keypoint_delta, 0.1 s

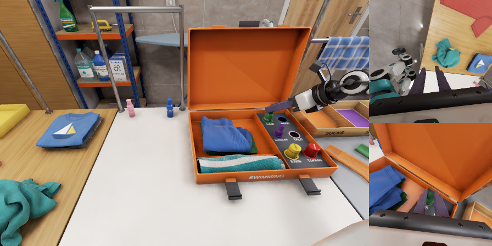R 338 378 539, -37 71 60, 85 0 52, 21. L -440 249 28, 18 96 23, -42 -14 89, 31. Base. Head -24 40. Camera 1270, 0 64 77, 100 0 0

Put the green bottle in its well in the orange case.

R500500500492500495508500505 B500500500
